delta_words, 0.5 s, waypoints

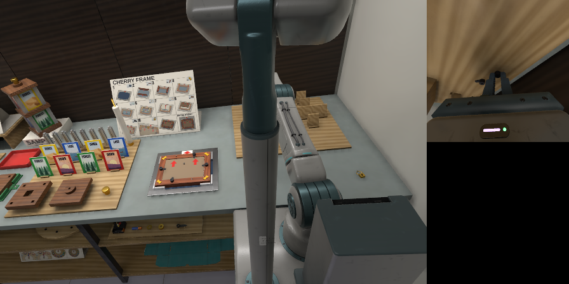R 189 740 1183, 32 91 26, -62 0 78, 12. Base. Camera 768, -8 63 77, 99 13 0

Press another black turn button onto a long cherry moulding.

R left 13 up 30 near 17 cw 1 close 12 B500500500
